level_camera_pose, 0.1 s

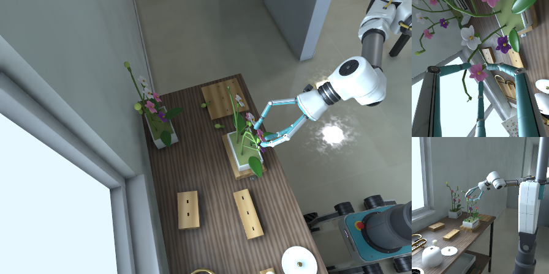R 101 743 388, -74 64 -19, 54 39 -75, 48, tips 0 -33 199, 21 13 199, -28 18 200. Base. Camera 1079, -9 88 47, 99 10 0
R525686347426564481554539425048t500500500i500500500m500500500 B500500500

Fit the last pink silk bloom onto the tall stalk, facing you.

R525686347426564480554539425033t500502500i498498500m503498499
